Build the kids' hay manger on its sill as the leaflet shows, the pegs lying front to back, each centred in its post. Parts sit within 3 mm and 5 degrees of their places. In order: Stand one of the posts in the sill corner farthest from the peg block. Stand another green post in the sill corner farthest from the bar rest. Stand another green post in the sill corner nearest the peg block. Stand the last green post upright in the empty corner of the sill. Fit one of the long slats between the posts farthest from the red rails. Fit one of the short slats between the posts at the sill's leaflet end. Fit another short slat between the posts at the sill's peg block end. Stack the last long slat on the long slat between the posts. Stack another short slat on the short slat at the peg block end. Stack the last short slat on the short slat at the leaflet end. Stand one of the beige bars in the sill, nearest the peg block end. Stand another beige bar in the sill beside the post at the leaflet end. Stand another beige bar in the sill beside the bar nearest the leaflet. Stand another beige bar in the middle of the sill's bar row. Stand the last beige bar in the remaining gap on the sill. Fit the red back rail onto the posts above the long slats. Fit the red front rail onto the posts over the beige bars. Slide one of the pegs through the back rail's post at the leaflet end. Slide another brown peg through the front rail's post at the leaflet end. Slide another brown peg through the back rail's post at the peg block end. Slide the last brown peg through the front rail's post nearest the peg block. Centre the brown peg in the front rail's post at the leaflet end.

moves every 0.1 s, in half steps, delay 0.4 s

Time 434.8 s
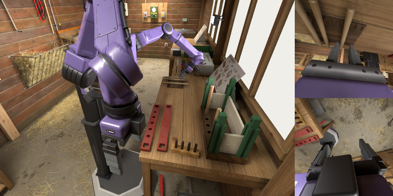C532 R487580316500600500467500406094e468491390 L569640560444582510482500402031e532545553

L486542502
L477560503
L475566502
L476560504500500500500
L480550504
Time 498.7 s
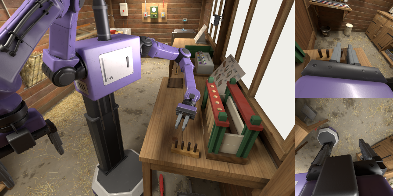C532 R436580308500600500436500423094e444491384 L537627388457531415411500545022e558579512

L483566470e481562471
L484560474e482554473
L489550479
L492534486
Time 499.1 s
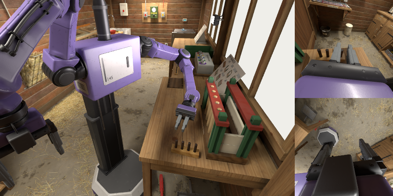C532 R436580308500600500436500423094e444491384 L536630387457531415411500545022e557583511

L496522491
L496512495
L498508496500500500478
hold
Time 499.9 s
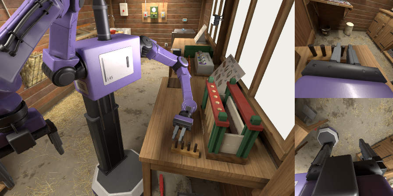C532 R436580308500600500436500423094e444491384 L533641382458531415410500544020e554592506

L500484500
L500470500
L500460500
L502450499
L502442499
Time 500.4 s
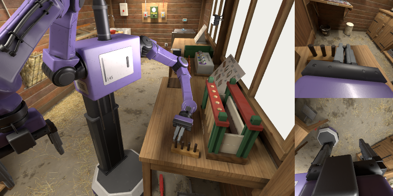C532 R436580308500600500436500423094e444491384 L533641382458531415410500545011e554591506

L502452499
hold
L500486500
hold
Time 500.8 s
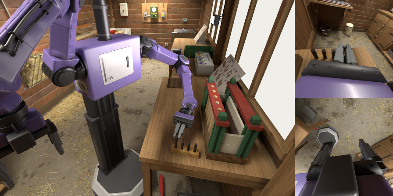C532 R436580308500600500436500423094e444491384 L533634382458531415410500544011e556587507

hold
hold
L506484524504498494500
L513468549510498487500
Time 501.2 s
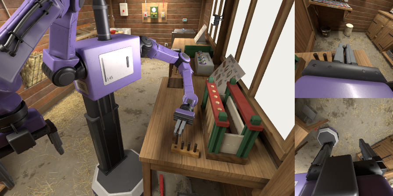C532 R436580308500600500436500423094e444491384 L533630382458531415410500545011e557585507

L523446577515500474500
L532428593517502460500
L541412598519506450500
L549402596521508443500
L555398591524512439500
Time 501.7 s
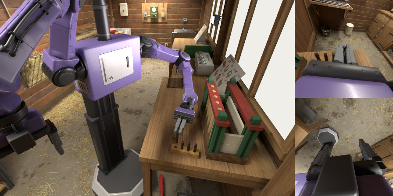C532 R436580308500600500436500423094e444491384 L534629384459533415410501544011e558582510

L560398587525514437500
L566398585526518436500
L571398582529520437500
L574398579532524438500
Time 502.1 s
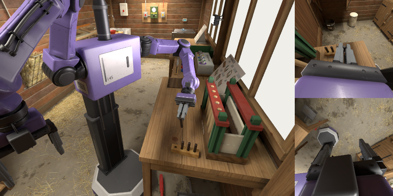C532 R436580308500600500436500423094e444491384 L540617398467549419413518547011e558564522

L575400576536526438500
L579404575537530440500
L581408576540532441500
L583414575542536442500
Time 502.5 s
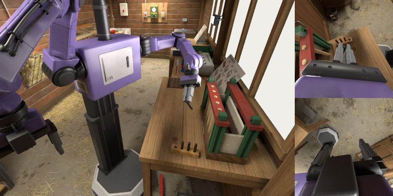C532 R436580308500600500436500423094e444491384 L549601411480567429427538557011e552555533

L588420575545538443500
L590430576547540447500
L592442575550540450500
L593460577551542456500
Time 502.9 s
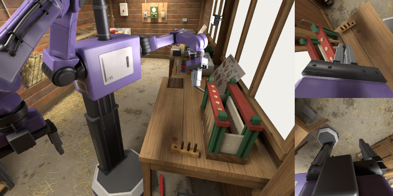C532 R436580308500600500436500423094e444491384 L562585424497584447454546576011e550551535

L595480576552542460500
L595508576552540464500
L595536576550538469500
L589568574540536476500
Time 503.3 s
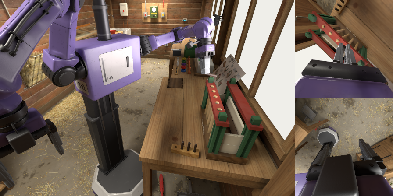C532 R436580308500600500436500423094e444491384 L576575435513593467483535592011e552546532

L583596570530532484500
L569608562519522489500
L553610551
L538596538
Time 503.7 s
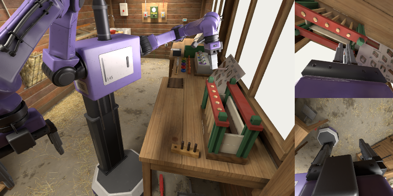C532 R436580308500600500436500423094e444491384 L588575445525596485505515599011e552545531

L525578528502502499500
L516550517
hold
L503512503
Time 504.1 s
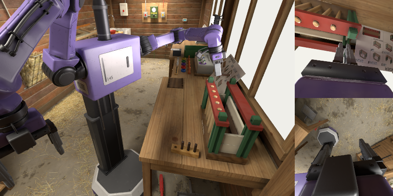C532 R436580308500600500436500423094e444491384 L600592455530595494519500598011e550550535

hold
hold
hold
hold
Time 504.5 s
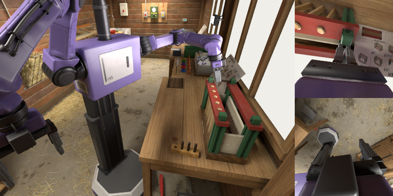C532 R436580308500600500436500423094e444491384 L603600458530595494520500598011e549552536

L497500499500498500500
L499500498
L504500498
L508500499
L510498498
L512498497
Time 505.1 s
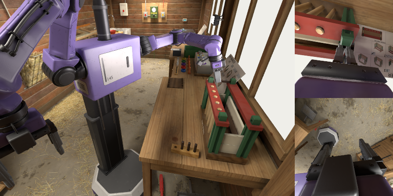C532 R436580308500600500436500423094e444491384 L603600458530595494519500598011e549552536

L515498495
L522500495
L530500493
L536500493
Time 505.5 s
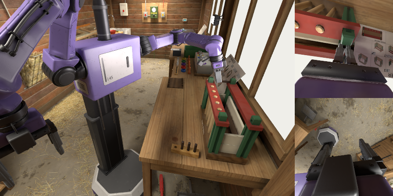C532 R436580308500600500436500423094e444491384 L604600458530595494519500598011e550552535

L538500492
L538500492
L536500493
L531498495
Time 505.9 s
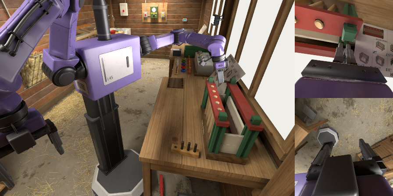C532 R436580308500600500436500423094e444491384 L607600457530595494519500598011e551551534

L521500497
L512500497
hold
L502498499
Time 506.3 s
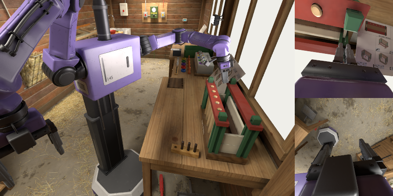C532 R436580308500600500436500423094e444491384 L613600456530595494519500598011e553549531

hold
hold
hold
hold
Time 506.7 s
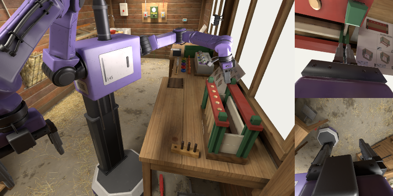C532 R436580308500600500436500423094e444491384 L615600455530595494519500598011e554549529

hold
L499496503
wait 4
L500498500
L502498499
hold
L502498499500500500515
hold
hold
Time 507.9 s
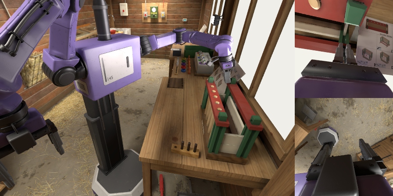C532 R436580308500600500436500423094e444491384 L615600456530595494519500598011e554548529

hold
hold
L498494501
L498486501
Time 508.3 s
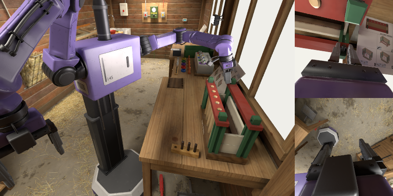C532 R436580308500600500436500423094e444491384 L616600455530595494519500598026e554548529

L496472500
L492460501
L486436502
L477416497498500501500
L458426464487496506500e502490495
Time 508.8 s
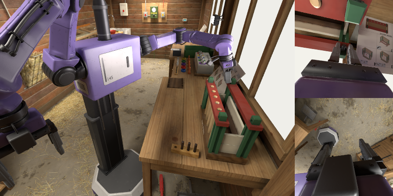C532 R436580308500600500436500423094e444491384 L616599455530595494519500598026e554548529

L438448423473490514496
L415474391462480523500
L400488378454472529500
L388496379449466538500
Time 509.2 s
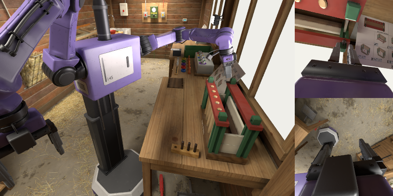C532 R436580308500600500436500423094e444491384 L613588455530595493519502598026e553546530

L381500384446462541500
L376502393448460547500
L374506398450460550500
L374510402452460554500
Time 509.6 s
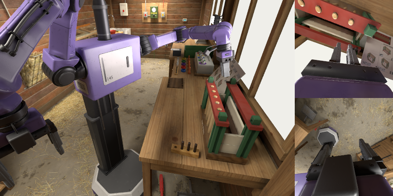C532 R436580308500600500436500423094e444491384 L601585440521595478508520598022e554546527

L376514406451462559500
L379518409453462562500
L381524413457464567500
L385532417459468571500
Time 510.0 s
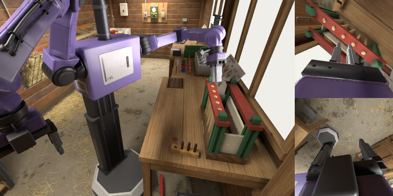C532 R436580308500600500436500423094e444491384 L581585422505589454477546586022e555548527

L388538420462470572500
L394548424463474575500e511538486
L402558427466476576500e512546477
L416572432469480579500
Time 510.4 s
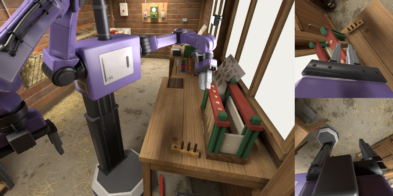C532 R436580308500600500436500423094e444491384 L563589408488575435446551568022e555551527

L431584437471482578500
L451604443475486577500
L471618449477490571500
L491624460480494559500e482646460
